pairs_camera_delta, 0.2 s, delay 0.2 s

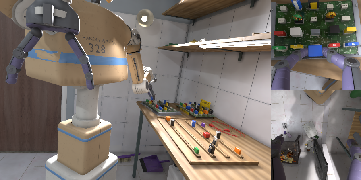R -166 -20 339, -11 98 19, 98 7 20, 126, tips 0 -74 146, 0 74 147. L 139 60 1352, 37 85 38, 39 22 -89, 21, tips 0 18 145, 0 -19 146. Base. Camera 1204, 11 -97 -19

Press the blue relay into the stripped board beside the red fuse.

R: position x=+1 y=+0 z=+0 thumb thumb_x=+0 thumb_y=+0 thumb_z=+0 index index_x=+0 index_y=+0 index_z=+0 | L: position x=+10 y=+32 z=+13 rotation rx=+0.1 ry=+0.0 rz=+0.0 grip=-15 thumb thumb_x=+0 thumb_y=-23 thumb_z=-12 index index_x=+0 index_y=+37 index_z=-20 | base forward=+0 left=+0 turn_left=+0.0
